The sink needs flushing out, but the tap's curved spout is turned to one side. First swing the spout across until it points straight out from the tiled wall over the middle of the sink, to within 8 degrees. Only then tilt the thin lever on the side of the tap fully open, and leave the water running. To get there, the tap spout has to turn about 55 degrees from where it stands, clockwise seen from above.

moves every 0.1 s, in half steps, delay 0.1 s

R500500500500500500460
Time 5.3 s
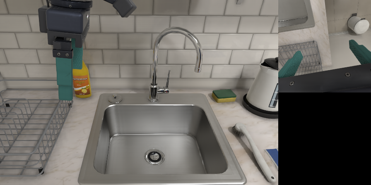C533 R470554331487599495510496401110e586489271

R513504509503496501460
R536510525505490502460
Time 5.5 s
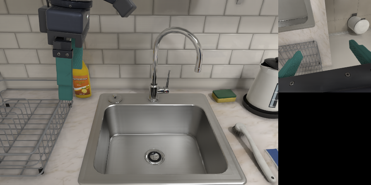C533 R470554331487599495510496401110e586489271

R568520548508480503500
R598528570511472506472
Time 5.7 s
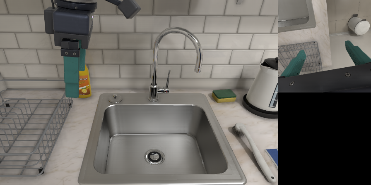C533 R474555334486599496514498401071e589488271

R618536585515466504500
R630538592518462505500
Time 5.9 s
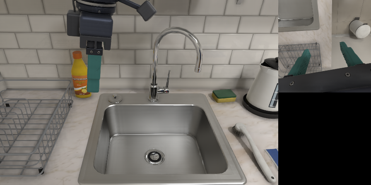C533 R483558341485599498523502403065e596486273

R631538594520458504500
R633538595520458504500
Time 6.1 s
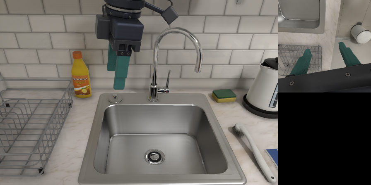C533 R496562350483599503536509407065e603484274

R633538595521456503500
R633540595521454503500
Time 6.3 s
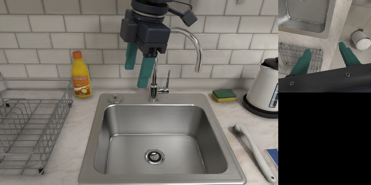C533 R507565358481598506547514413065e610482275

R633540595523452503500
R632540596524452500500
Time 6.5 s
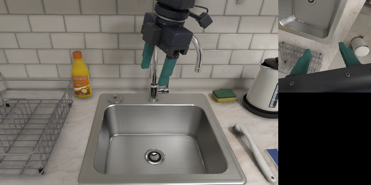C533 R515568363480598508555518419065e617482276

R632538596528450498500
R632538596530446497500
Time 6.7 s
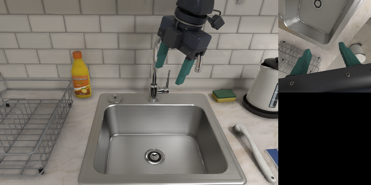C533 R527572373478597514568525431065e622481276

R632538596531442497500
R632538596533440496500
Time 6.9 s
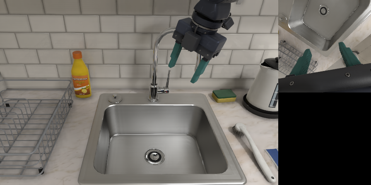C533 R535574378477596517576529442065e626481276

R632538596539436493500
R632536596542430492500
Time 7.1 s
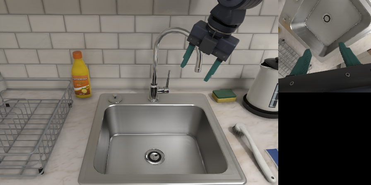C533 R548577388474594523587534463065e629481276

R626536594547424487500
R617534587550422484500
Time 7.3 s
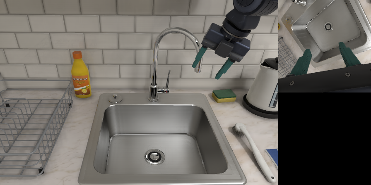C533 R556580394472592528592534480065e631481276

R603528576554420480500e526500504
R585522567555422477500e528500503
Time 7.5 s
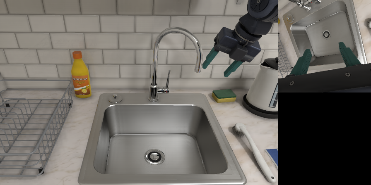C533 R565582400469589534595531505065e633481276

R565516552555426475500e528500503
R546510538552432474500
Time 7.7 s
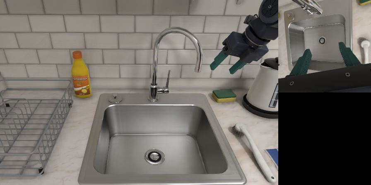C533 R571584405466584542592520534065e635481277

R529506524544444476500
R516502515537456479500
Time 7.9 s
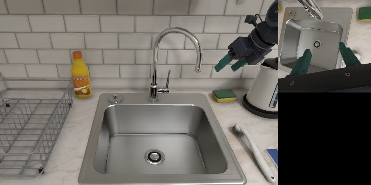C533 R574584407465582546587511547065e637481277

R506500508525470487500
hold
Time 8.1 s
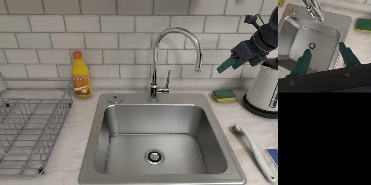C533 R574584408464580549583503556065e639481277

hold
hold
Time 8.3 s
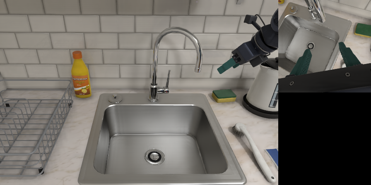C533 R574584408463579550581501559065e639481277

hold
R499502503
R490508516
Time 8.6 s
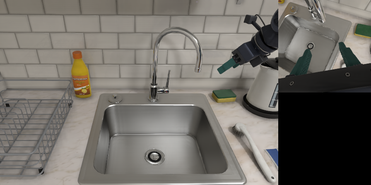C533 R574585408463579550581500559065e639481277

R478516534
R465522553
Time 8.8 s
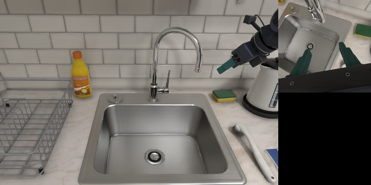C533 R573585410463579549581501559065e635481278

R456526568
R449528580502500499500
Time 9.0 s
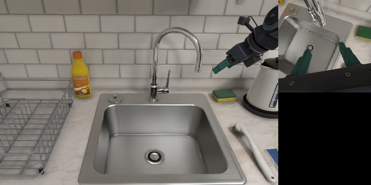C533 R570587415464579549581501559065e622481280

R440530591
R440528591
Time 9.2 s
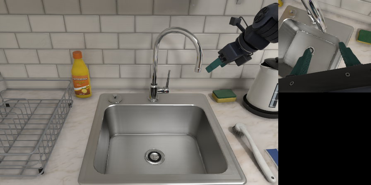C533 R566590422464579550581500559065e608484284

R445522582500500500473
R456514566
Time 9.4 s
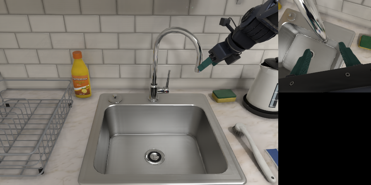C533 R561592429464579550581500559065e598487290

R465506549
R476502533
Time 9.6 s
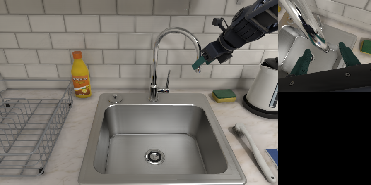C533 R558593433464579549581500559065e593489294

hold
hold
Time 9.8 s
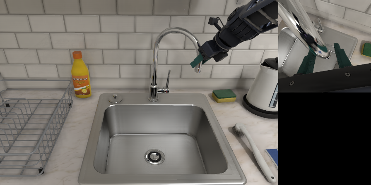C533 R556593435464579550581500559038e591490295

R501500502500500500484
hold
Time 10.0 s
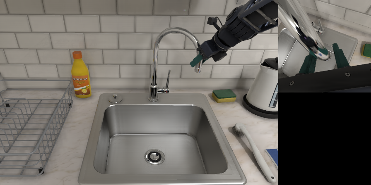C533 R556593435464579550581500559023e591490295

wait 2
R494500492500502500500e496500491
R486500480e498498481
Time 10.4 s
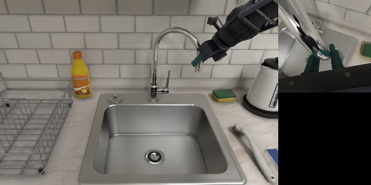C533 R556593435464579550581500559023e591490295

R473500464500504500500e499494470
R460500455501504502500e500492462
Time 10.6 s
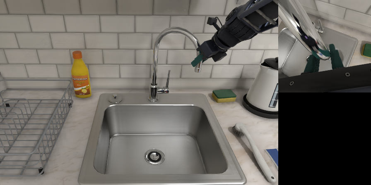C533 R555593433465579550581500558023e591490293

R447500447501506502500e497494455
R437500443500508500500e489496452
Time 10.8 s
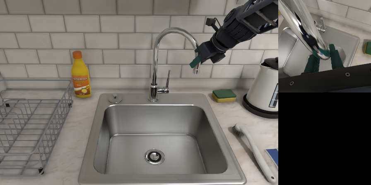C533 R552593430465579551582500557023e591489290

R426500444500508500500e480500452
R421500448500508500500e470504452
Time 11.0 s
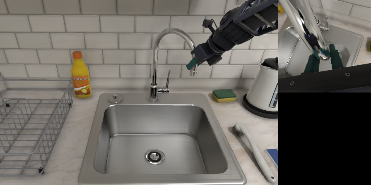C533 R547593426466579551583500555023e590489286

R418500456500508500500e458510456
R416500459500508500500e445516457
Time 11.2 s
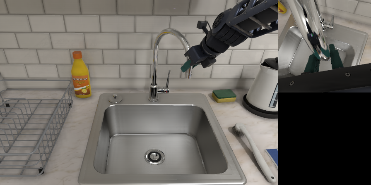C533 R540593421467579552585500553023e587489282

R413500467500508500500e435522459
R411500473500508500500e428528462
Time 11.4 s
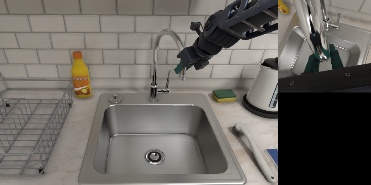C533 R535593419468579553586500551023e582491279

R417500481500506500500e430530468
R426500487500506500500
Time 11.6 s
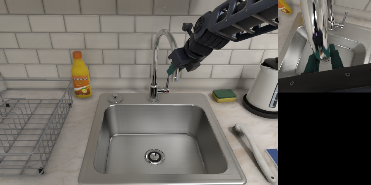C533 R528593417469579554587500549023e576493276

R442500493
R459500497
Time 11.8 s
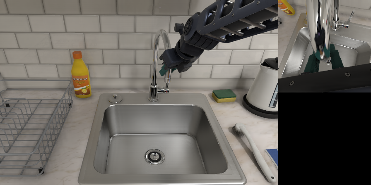C533 R522593416470579554588501548023e572495274

R475500498
hold
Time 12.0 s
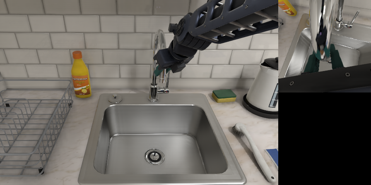C533 R519593415470579554588501547024e570496274

hold
hold
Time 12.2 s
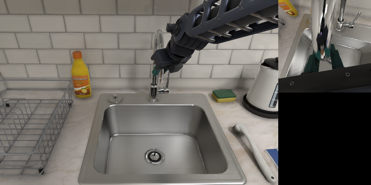C533 R518593415470579554588501547024e569496274

hold
R500500500499500498531
hold
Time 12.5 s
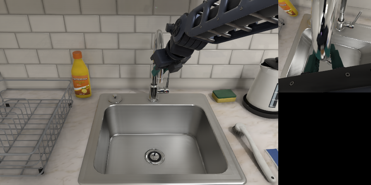C533 R518593415471579554588501547024e569496274

hold
hold
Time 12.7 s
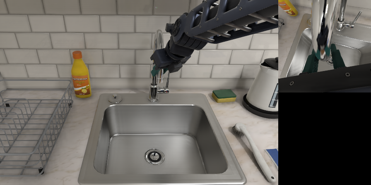C533 R518593415471579554588500547049e569497274

hold
hold
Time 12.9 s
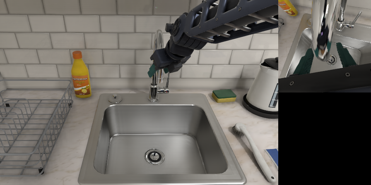C533 R518593415471579554588500547055e569497274

R505500491
R517500475500498500500
R533502456500496500500
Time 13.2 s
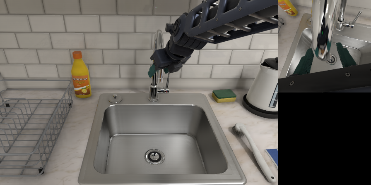C533 R519593413471579554588500548055e570496273

R554506445498494501500
R574518455498492501500
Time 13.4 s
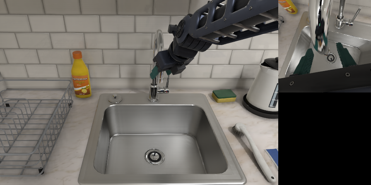C533 R522593410470579553587500549055e575493271

R592532480496490502500e604458530
R594542519496490502500e574474556
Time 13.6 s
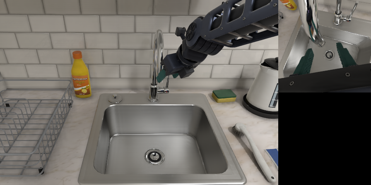C533 R528595407468579552586501551055e584490272

R586548553496490502500e521498570
R566550582496490502485e462522577
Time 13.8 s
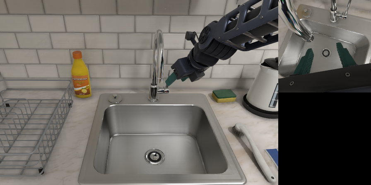C533 R536599410467580550585502553055e588488277

R549550598498490501500e432538586
R533550610498492501500e426546598
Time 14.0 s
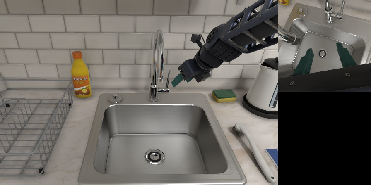C533 R541604419465580548583503556040e583491284

R520548616499492503500e430550607
R511550620499494503500
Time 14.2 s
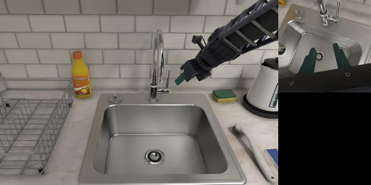C533 R542607426464580548582503557040e577495292

R499548623499494503500
R488548622498494501500e438570614
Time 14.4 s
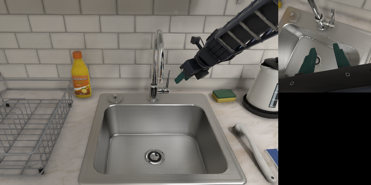C533 R543610436462580547581504559040e572500301

R476548621498492501500e439576611
R467546612498492501500e443576603
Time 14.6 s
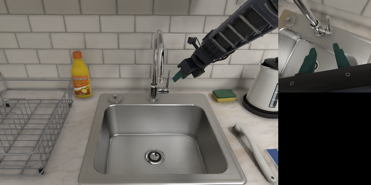C533 R540615448461580545579504561040e567505310

R463538598e454568587
R462530577501496502486e465558569
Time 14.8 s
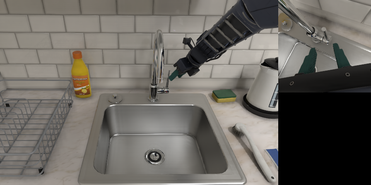C533 R538618454461581544579505562040e563511318

R466522555501496502500
R473516537
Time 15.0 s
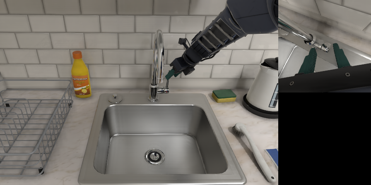C533 R535620459460580544578505563038e560515322

R483508521
hold
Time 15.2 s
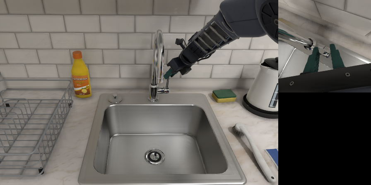C533 R534621462459580544577505563026e559517324

R496500502
R500500500500500500484
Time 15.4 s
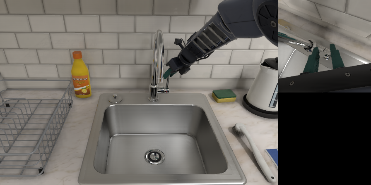C533 R533621462459580544577505563015e559517324

hold
hold
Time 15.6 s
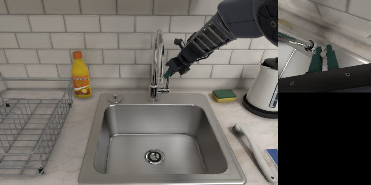C533 R533621462459580544577505563011e559517324

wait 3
R503500497505490498500
R502500490511476495500
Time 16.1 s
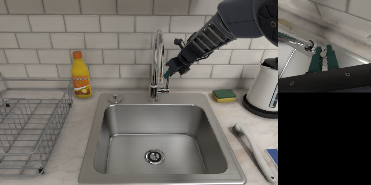C533 R533621462458580544576504565012e559517324

R501500482522456490500e532478503
R501502473530442484497e538474500
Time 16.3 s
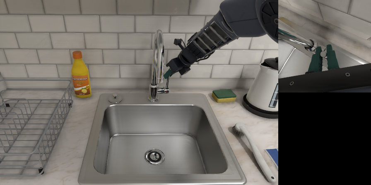C533 R533621461455578543568499573012e562516325

R500504467539430475507e535472495
R500508462544424467500e531474490
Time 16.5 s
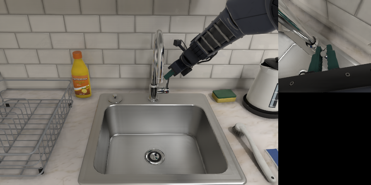C533 R533621459452577542557491582012e565514325

R502510462549424458500e521476484
R501512464551424453500e514480478
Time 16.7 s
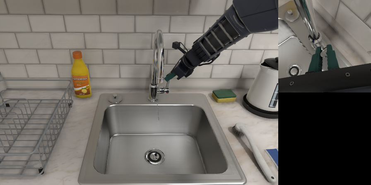C533 R533622455450576541532472591012e568512325

R502516466554430449500e505482472
R501516469555434446500
